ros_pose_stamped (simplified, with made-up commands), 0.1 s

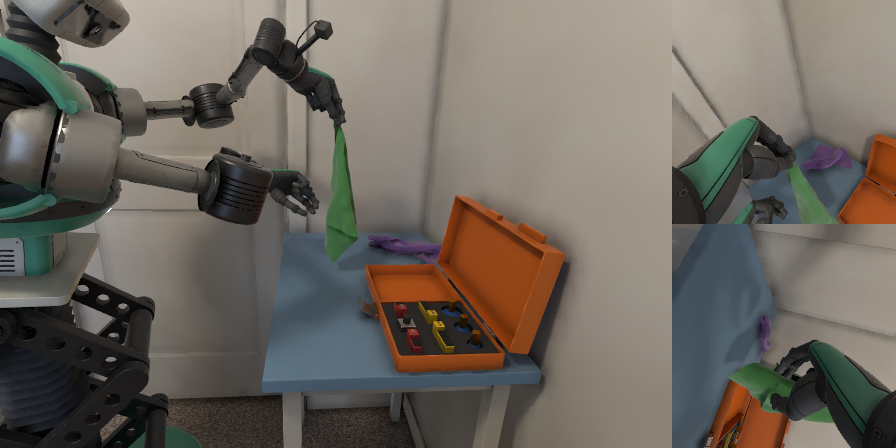R 523 122 919, 52 -69 -50, 80 60 0, 30, tips 15 24 124, 24 69 125, 6 69 125, -10 41 66, -22 39 60. L 578 75 1139, 47 -7 -88, -62 -74 -27, 0, tips 14 -43 125, 24 -47 125, 6 -53 126, -10 -43 56, -22 -42 50. Base. Camera 242 -723 1175, 37 87 -31, 92 -38 3
right_pose: {position: {x: 0.5226, y: 0.1222, z: 0.9194}, orientation: {x: 0.386, y: 0.775, z: -0.223, w: 0.447}}
right_gripper: {position: 0.0302}
right_thumb: {thumb_x: 0.0152, thumb_y: 0.0240, thumb_z: 0.1242}
right_index: {index_x: 0.0237, index_y: 0.0690, index_z: 0.1249}
right_middle: {middle_x: 0.0063, middle_y: 0.0694, middle_z: 0.1252}
right_ring: {ring_x: -0.0097, ring_y: 0.0405, ring_z: 0.0661}
right_little: {little_x: -0.0215, little_y: 0.0392, little_z: 0.0596}
left_pose: {position: {x: 0.5781, y: 0.0745, z: 1.1389}, orientation: {x: -0.901, y: 0.359, z: -0.236, w: 0.055}}
left_gripper: {position: 0.0000}
left_thumb: {thumb_x: 0.0140, thumb_y: -0.0431, thumb_z: 0.1250}
left_index: {index_x: 0.0242, index_y: -0.0469, index_z: 0.1245}
left_middle: {middle_x: 0.0059, middle_y: -0.0525, middle_z: 0.1265}
left_ring: {ring_x: -0.0099, ring_y: -0.0434, ring_z: 0.0556}
left_little: {little_x: -0.0219, little_y: -0.0417, little_z: 0.0505}
base: {forward: 0.0000, left: 0.0000, turn_left: 0.000}

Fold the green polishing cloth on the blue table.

right_thumb: {thumb_x: 0.0154, thumb_y: 0.0240, thumb_z: 0.1246}
right_index: {index_x: 0.0235, index_y: 0.0694, index_z: 0.1249}
right_middle: {middle_x: 0.0063, middle_y: 0.0687, middle_z: 0.1251}
right_ring: {ring_x: -0.0097, ring_y: 0.0406, ring_z: 0.0661}
right_little: {little_x: -0.0210, little_y: 0.0399, little_z: 0.0597}
left_thumb: {thumb_x: 0.0158, thumb_y: -0.0554, thumb_z: 0.1209}
left_index: {index_x: 0.0224, index_y: -0.0424, index_z: 0.1234}
left_middle: {middle_x: 0.0055, middle_y: -0.0452, middle_z: 0.1229}
left_ring: {ring_x: -0.0100, ring_y: -0.0436, ring_z: 0.0554}
left_little: {little_x: -0.0213, little_y: -0.0412, little_z: 0.0509}
